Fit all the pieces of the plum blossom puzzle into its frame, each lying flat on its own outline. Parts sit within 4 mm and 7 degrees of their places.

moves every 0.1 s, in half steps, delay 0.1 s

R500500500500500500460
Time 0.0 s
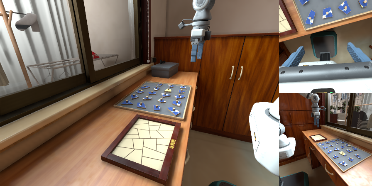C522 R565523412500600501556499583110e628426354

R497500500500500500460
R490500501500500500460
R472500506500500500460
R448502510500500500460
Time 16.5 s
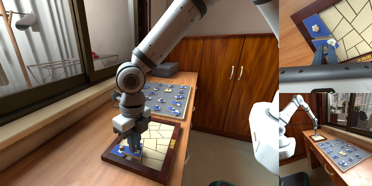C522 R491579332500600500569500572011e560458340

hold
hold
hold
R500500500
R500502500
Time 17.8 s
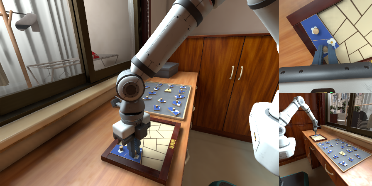C522 R490584332500600500569500572011e558461340

hold
R500500500
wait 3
R500500500500500500515
hold
hold
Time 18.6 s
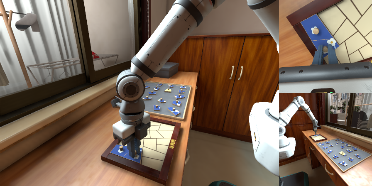C522 R490584332500600500569500572011e558461340

hold
R500500500
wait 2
R500492500
R501484501
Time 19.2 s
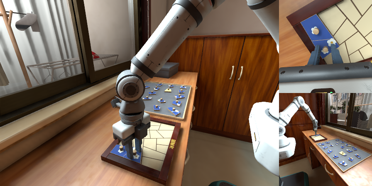C522 R490584332500600500569500572026e558461340

R501472510
R503466523
R504468552503502500500
R507476581
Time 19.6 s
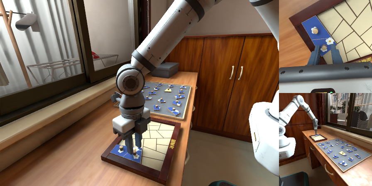C522 R490579334500600500569500573026e560458341

R510486609501504501500
R513494626503504503500
R514498633503504503500
R513498634506504503500
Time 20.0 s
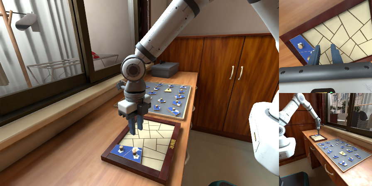C522 R492576354499600501571500571026e563455351

R513500634504504501500
R514502636504504501500
R514500636503504503500
R511500636504504504500
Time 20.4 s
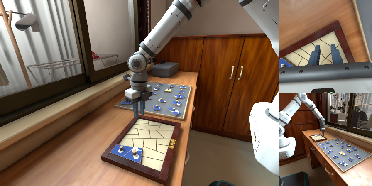C522 R495576381497600504572499569026e564455364

R511498636504504504500
R513500634506506503500
R513500634
R513500634504504501500
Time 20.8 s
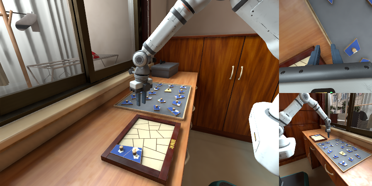C522 R497576408495600506575500567026e566457377

R511500636503504503500
R514500636504506504500
R514498636
R513498634506504503500
